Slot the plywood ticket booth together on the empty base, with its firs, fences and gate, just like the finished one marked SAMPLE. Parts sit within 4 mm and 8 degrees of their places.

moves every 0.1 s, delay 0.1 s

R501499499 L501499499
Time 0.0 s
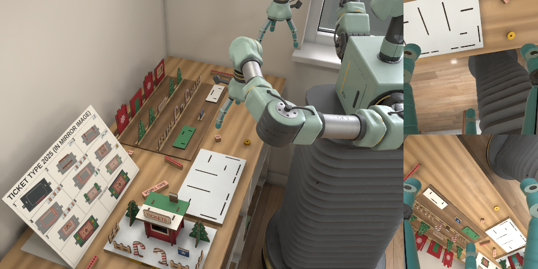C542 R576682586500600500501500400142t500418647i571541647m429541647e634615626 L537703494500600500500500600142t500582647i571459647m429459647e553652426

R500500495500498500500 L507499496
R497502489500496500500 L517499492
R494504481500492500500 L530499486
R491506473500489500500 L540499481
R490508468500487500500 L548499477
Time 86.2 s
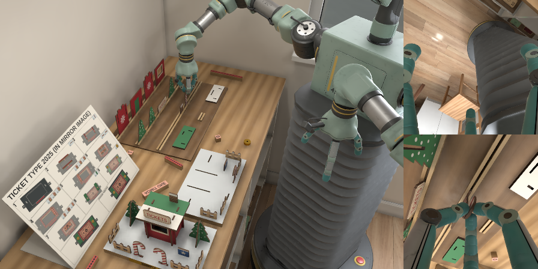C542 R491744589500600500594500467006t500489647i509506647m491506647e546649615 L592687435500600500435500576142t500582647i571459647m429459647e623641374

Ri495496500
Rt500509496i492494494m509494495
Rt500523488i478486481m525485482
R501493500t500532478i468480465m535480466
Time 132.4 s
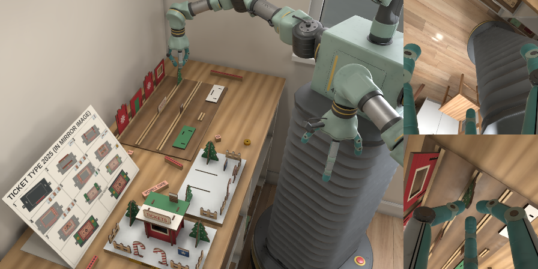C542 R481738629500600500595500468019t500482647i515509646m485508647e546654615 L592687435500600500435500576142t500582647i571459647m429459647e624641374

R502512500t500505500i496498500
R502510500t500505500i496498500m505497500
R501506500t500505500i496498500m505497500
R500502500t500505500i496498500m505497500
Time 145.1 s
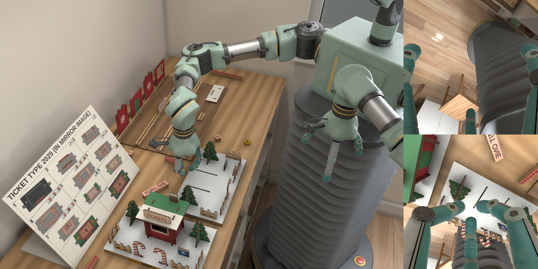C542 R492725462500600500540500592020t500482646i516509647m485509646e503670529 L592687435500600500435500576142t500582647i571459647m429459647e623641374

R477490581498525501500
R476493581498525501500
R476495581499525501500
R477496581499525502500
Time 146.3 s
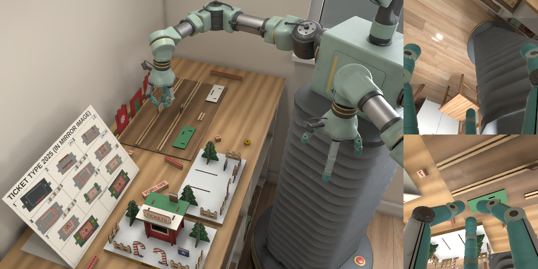C542 R468721541493600497595508530020t500482646i516509647m485509646e521662592 L592687435500600500435500576142t500582647i571459647m429459647e623641374

R477497581500525503500
R476497581500525503500
R476498580501525503500
R477499580501526503500
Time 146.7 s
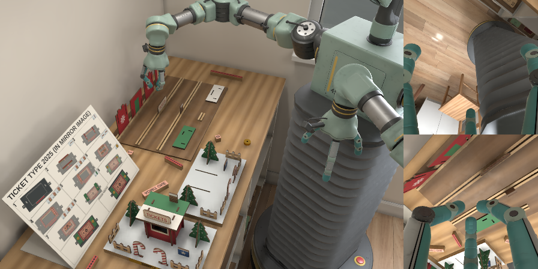C542 R460720568489599499599511502020t500482646i516509647m485509646e528657601 L592687435500600500435500576142t500582647i571459647m429459647e623641374

R477502579501525502500
R479505575501522502500
R481510567501518502500
R487514550501511502500
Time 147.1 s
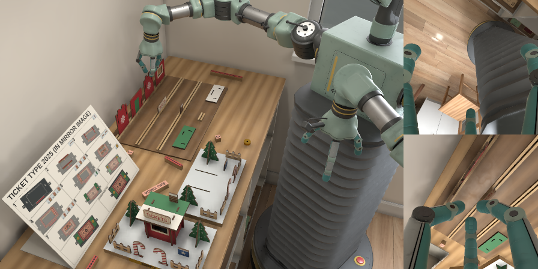C542 R453722593488599503596512475020t500482646i516509647m485509646e530657603 L592687435500600500435500576142t500582647i571459647m429459647e623641374

R492517532501506502500
R497516516
R500512506
R501506501
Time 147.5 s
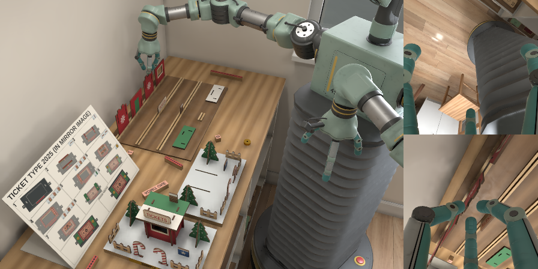C542 R449728605487599504594514468020t500482646i516509647m485509646e528659600 L592687435500600500435500576142t500582647i571459647m429459647e624641374

R502502500500500500500
hold
hold
hold
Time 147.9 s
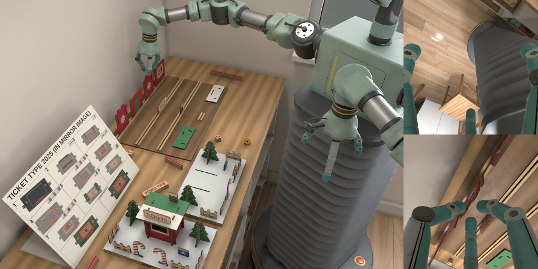C542 R449729605487599505594514468020t500482646i516509647m485509646e527660600 L592687435500600500435500576142t500582647i571459647m429459647e624641374

hold
hold
R502498498
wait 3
R501503500
R501509500
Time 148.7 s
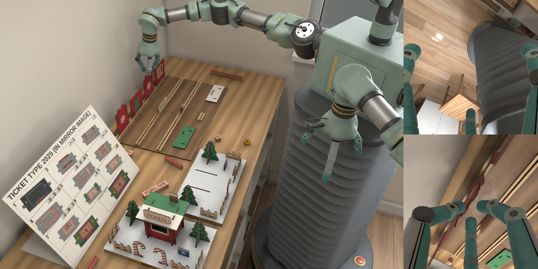C542 R449729604487599505594514468020t500482646i516509647m485509646e527660600 L592687435500600500435500576142t500582647i571459647m429459647e623641374

R501518500
R502523500t500504500i495497499m503498500
R502523500m504497500
R502519500t500504500i495497500
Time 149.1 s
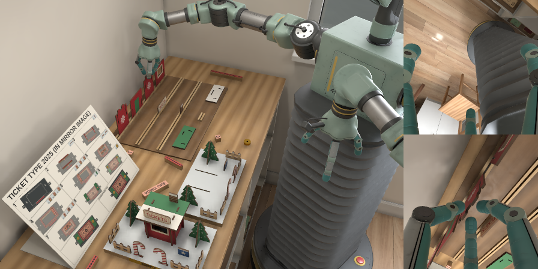C542 R449734604487599504594514468018t500483646i515509647m485509646e526661599 L592687435500600500435500576142t500582647i571459647m429459647e623641374

Rt500504500i496498500m504497500
R501504500t500504500i496498500m504498500
Rt500504500i495497500m504498500
Rt500499500m505497500
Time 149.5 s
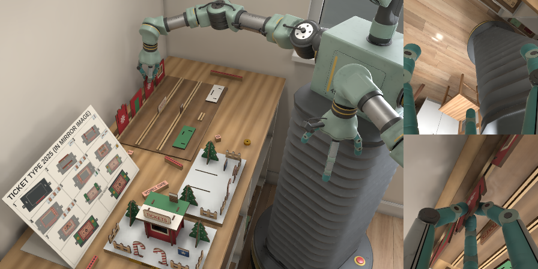C542 R449739604487599505594514468007t500488647i509506647m490506647e526663598 L592687435500600500435500576142t500582647i571459647m429459647e623641374

Ri495496500m505497500
Rt500502499i498498499m503497499
Rt500516492i483490487m516490488
Rt500528483i470482471m530483472
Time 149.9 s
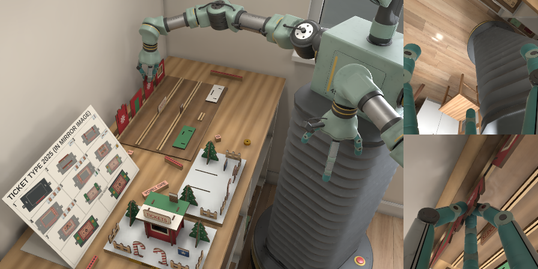C542 R449739605487599505594514468004t500486647i507504648m493504648e525663597 L592687435500600500435500576142t500582647i571459647m429459647e623641374

R502493500t500535475i463478458m537479459
R502483500
R502467498
R504450495
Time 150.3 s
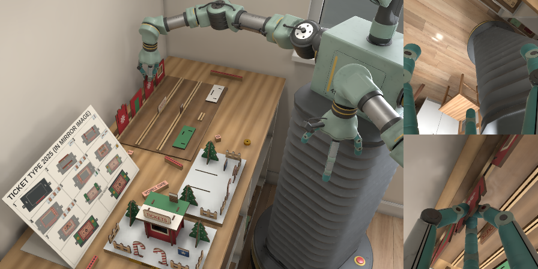C542 R449738604487599504594513468000t500490646i504504646m495504646e525663598 L592687435500600500435500576142t500582647i571459647m429459647e623641374

R509439486500498500500
R516432475500494500500
R524437460500488499500
R530447447500481498500
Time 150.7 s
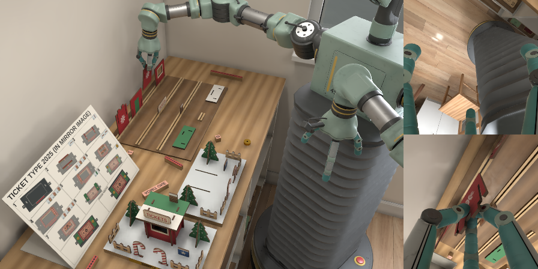C542 R451721601487599504594514470000t500491646i504504646m495504646e529657602 L592687435500600500435500576142t500582647i571459647m429459647e624641374

R535461437500476498500
R538474431499472497500
R541484428499470497500
R542491427500469496500
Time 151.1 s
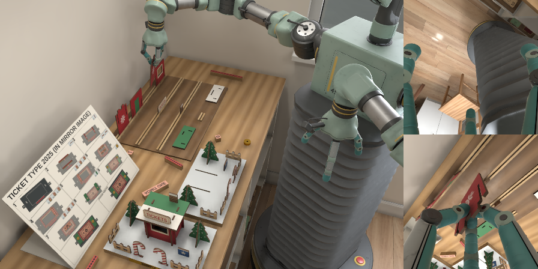C542 R460706582488599502599513493000t500491646i504504646m495504646e534653606 L592687435500600500435500576142t500582647i571459647m429459647e624641374

R542496426500469496500
R542498425500469496500
R541499425500469497500
R542499425500469497500
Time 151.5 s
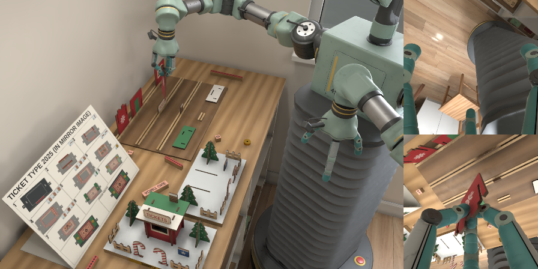C542 R473704558491600498596509527000t500491646i504504646m495504646e532653604 L592687435500600500435500576142t500582647i571459647m429459647e623641374

R541499426501470497500e470516467 Le500499500
R542499426501470497500
R541499426502470497500
R541500426502469498500
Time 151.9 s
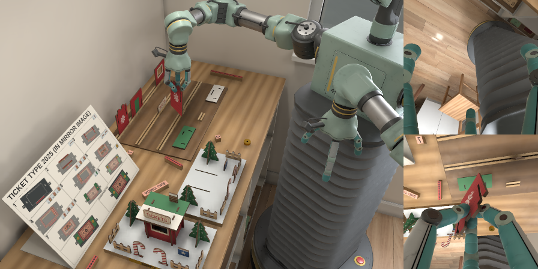C542 R486704533495600497581506558000t500491646i504504646m495504646e523658595 L592687435500600500435500576142t500582647i571459647m429459647e623641374

R541505426502470498500
R541511427502470498500
R539522431502472498500
R536534436501475498500
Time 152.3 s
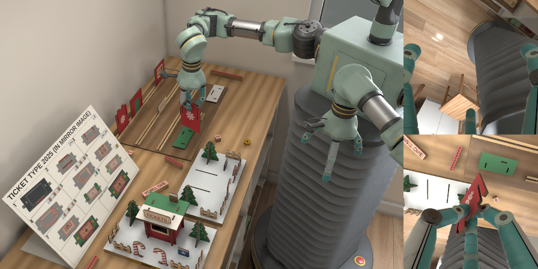C542 R499706509498600499557502582000t500491646i504504646m495504646e512664577 L592687435500600500435500576142t500582647i571459647m429459647e623640374

R530546447501481499500t500531476
R523554462500488500500
R514553477
R508544489m535478461
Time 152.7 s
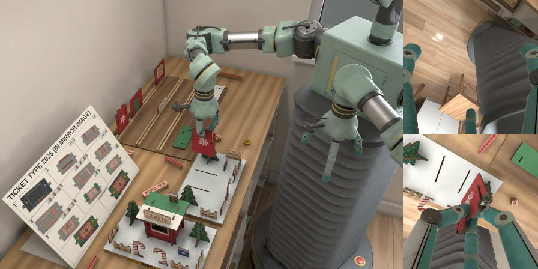C542 R509720490500600501535499594000t500491646i504504646m495504646e506672559 L592687435500600500435500576142t500582647i571459647m429459647e623640374

R504532496
R502520499
R501512500
hold
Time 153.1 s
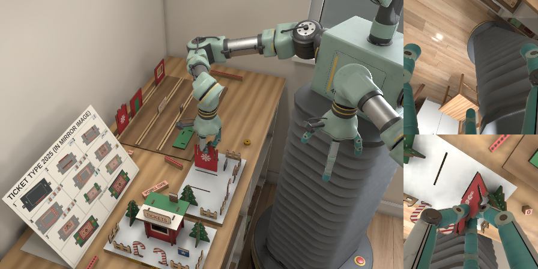C542 R510733487500600500534500594000t500491646i504504646m495504646e507680557 L592687435500600500435500576142t500582647i571459647m429459647e623640374

hold
hold
R501498501500500500500
hold
R502498500
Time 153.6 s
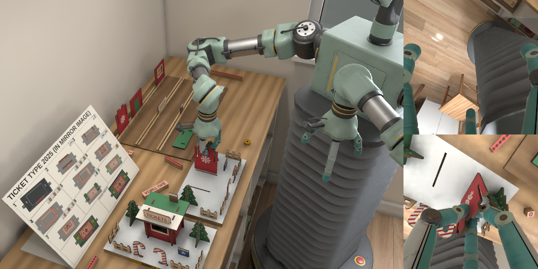C542 R510734487500600500534500594000t500491646i504504646m495504646e508680557 L592687435500600500435500576142t500582647i571459647m429459647e623640374

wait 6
R501499501
hold
hold
R502502500
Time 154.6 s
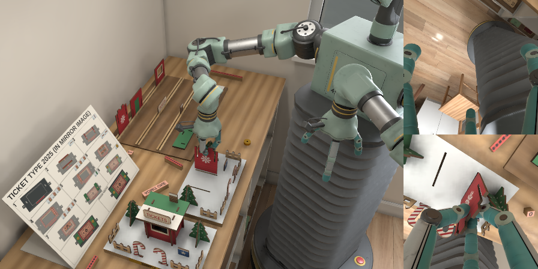C542 R510734487500600500534500594000t500491646i504504646m495504646e508680557 L592687435500600500435500576142t500582647i571459647m429459647e623640374

R503505500500499500500
R503507499
R502507500
R501505500
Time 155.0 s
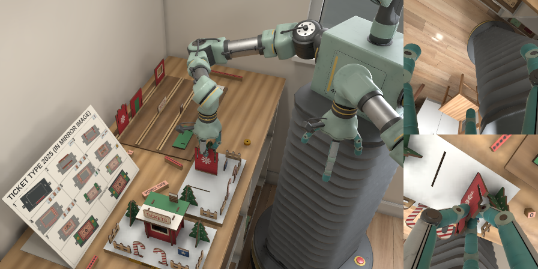C542 R511736487500600500533500594000t500491646i504504646m495504646e508681557 L592687435500600500435500576142t500582647i571459647m429459647e623640374

hold
hold
hold
R502500500
R502502500t500525484i470482472m529482473
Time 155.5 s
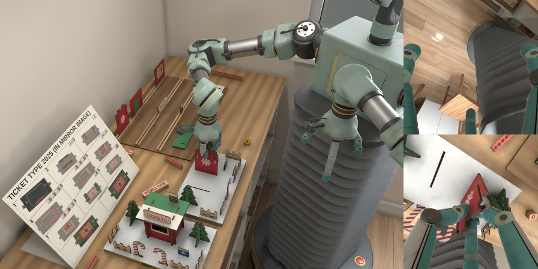C542 R510737487500600500533500594000t500491646i504504646m495504646e508682557 L592687435500600500435500576142t500582647i571459647m429459647e623640374

R502503500t500509496i488493493m511493493
Rt500499500i501500500m499500500
R501501500t500498500i502501500m499501500
Rt500497499i502501499m498501499
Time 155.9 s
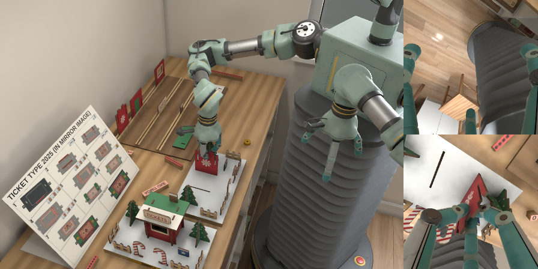C542 R511738487500600500533500594001t500489646i505505647m494505647e508683557 L592687435500600500435500576142t500582647i571459647m429459647e623640374

R501500500t500497499i503501499m497501499
Rt500493500i508503500m493503500
hold
Rt500498501m495502501
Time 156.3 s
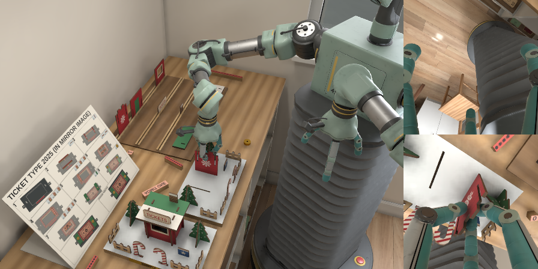C542 R510739487500600500533500594010t500484646i509507646m490507646e508683557 L592687435500600500435500576142t500582647i571459647m429459647e623640374

hold
R502495501
R502488502i501500500
R502478502
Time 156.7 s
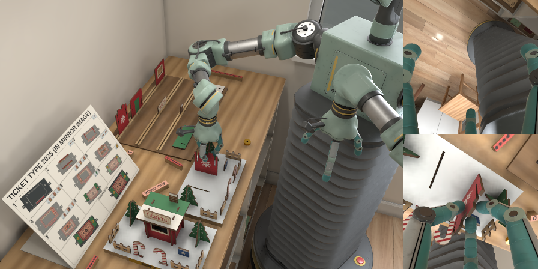C542 R511739487500600500533500594018t500482647i515509647m485508647e508683557 L592687435500600500435500576142t500582647i571459647m429459647e623640374

R501467501
R501459500
R502454500
R502457500
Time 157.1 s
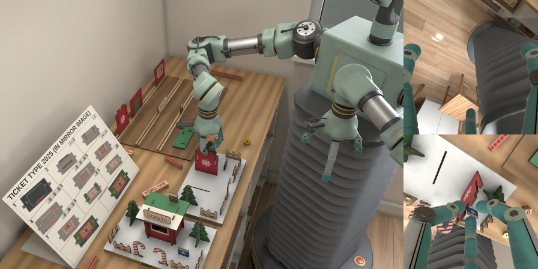C542 R511730488500600500533500594019t500482647i515509647m485509647e507678558 L592687435500600500435500576142t500582647i571459647m429459647e623640374

R502464500
R501476500
R501486500
hold
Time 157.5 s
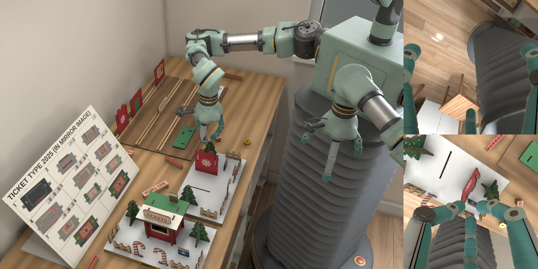C542 R511718488500600500533500594019t500482647i515509647m485509647e506671557 L592687435500600500435500576142t500582647i571459647m429459647e623640374

hold
hold
hold
B505503500
B514508500
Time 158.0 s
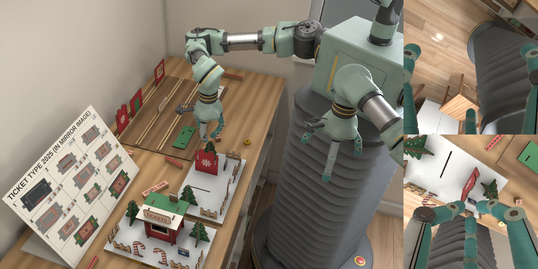C542 R511717488500600500533500594019t500482647i515509647m485509647e505671556 L592687435500600500435500576142t500582647i571459647m429459647e623640374

B525514500
B534519500
B542524500
B548528500
